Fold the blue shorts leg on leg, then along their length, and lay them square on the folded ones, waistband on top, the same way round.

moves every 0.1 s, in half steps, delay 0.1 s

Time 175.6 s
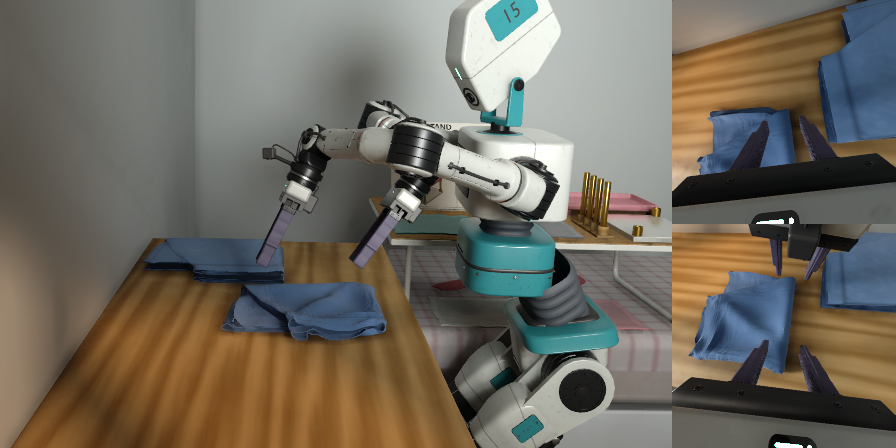C513 R514608655444581482491516598057e527544737 L467608650459590482490515598057e536542599

R501530492e497534488 L503532492
R501536490e499532486 L503536490
R501534492 L503534492
R500528496 L502528496
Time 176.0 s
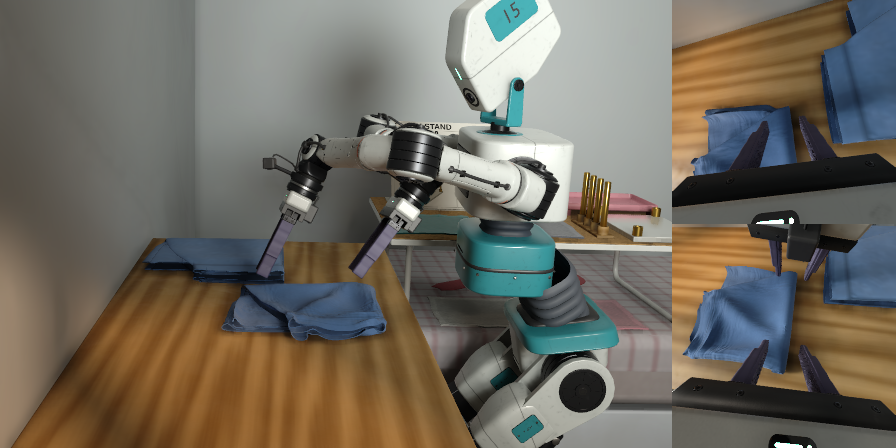C513 R514614653444581482491515598057e526551735 L467614648459590482490515598057e536544598

R500522498 L500522500
R500520500 L500518500
R500520500e496522502 L500520500
R500520500e496532500 L500520500
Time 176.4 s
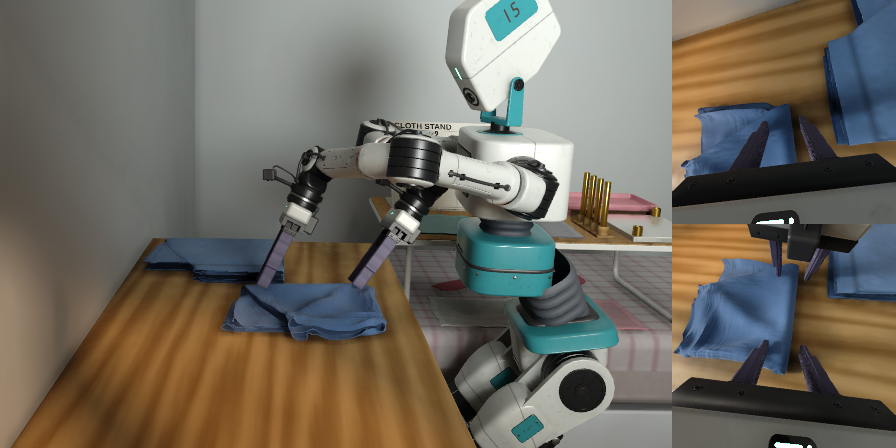C513 R514620653444581482491516598057e525556734 L467620648459590482491515598057e535547598

R500516500e496528502 L500518500
R500510500
hold
L500502500
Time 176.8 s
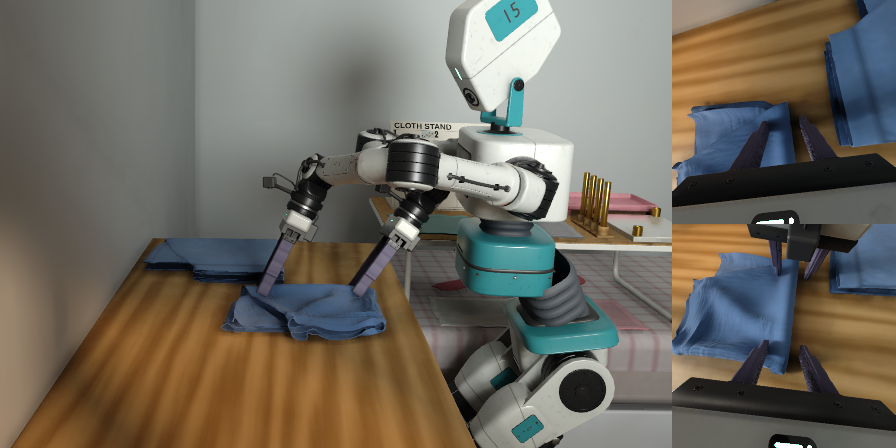C513 R514622653444581482491516598057e525560735 L467623648459589482490515598057e535548598

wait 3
L500504500504500500500
R500502500502500500492 L500506500510500501492
R500502498500500500500e500512498 L500506498
R499502494498500498485e500516498 L501506494500500500485
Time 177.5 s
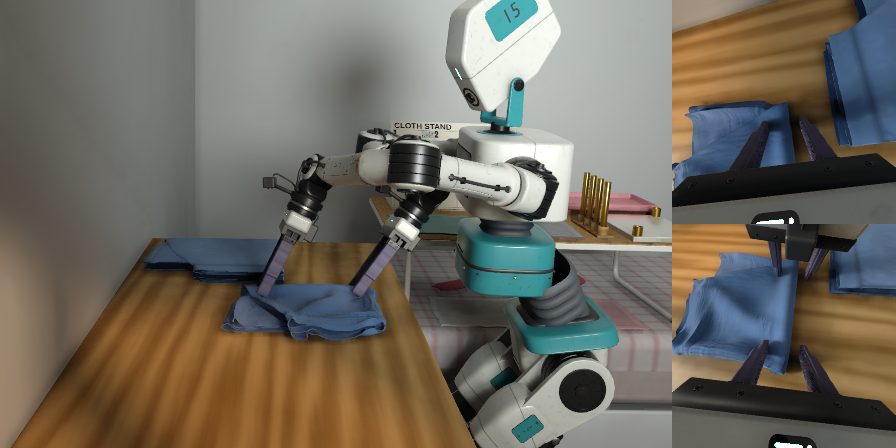C513 R514622653444581482491515598057e525559734 L467623648459590485490512599057e536549596

R499502492e500510500 L501506492
R499502494498500500492e500508500 L501506494498500498493e500496502
R501500494496500500500 L501506492496500498500
R501502494494500499492 L501506494496500498492
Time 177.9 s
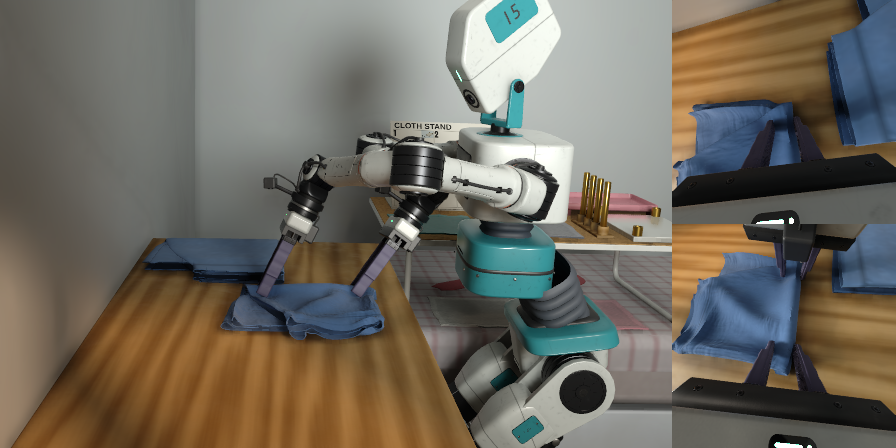C513 R514622651444581480491517598035e525562734 L467623646459590484490513599035e536548596

R501502492494500499500 L501506492494500499500
R499502492494500499493 L501506490494500499492
R499502492492500499500 L501506490492498497500
R501504492490500499492 L501508488490498497491
